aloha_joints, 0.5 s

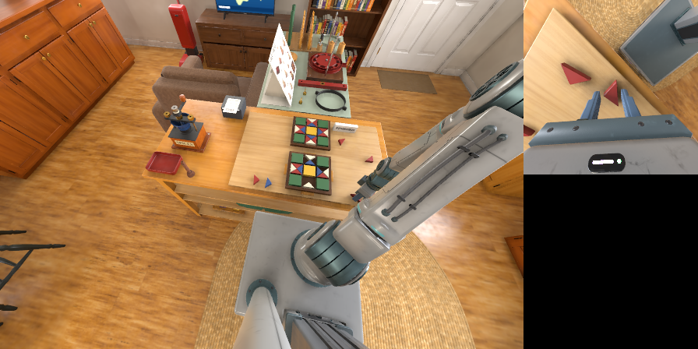R joints 40 37 6 132 -17 12 -69, 355 -205 35, 0 1 -100, -77 64 1, 38. Torso joints 535. Base. Camera -12 162 757, 47 9 -88, 19 -98 0
[0.700, 0.644, 0.101, 2.312, -0.291, 0.202, -1.212, 0.34, 0.535, 0.000, 0.000, 0.000]

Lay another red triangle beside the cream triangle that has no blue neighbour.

[0.700, 0.643, 0.102, 2.313, -0.291, 0.203, -1.213, 0.18, 0.535, 0.000, 0.000, 0.000]
